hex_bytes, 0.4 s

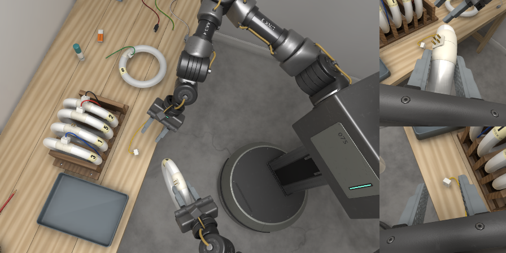R -44 945 283, -50 74 -45, -84 -27 48, 44. L 55 875 98, -40 48 78, 91 9 41, 31. Camera 1141, 9 95 31, 100 -9 0

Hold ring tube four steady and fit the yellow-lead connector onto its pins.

6BF80AB6257C598C0398A7568FA7A78EC7492A7CD6
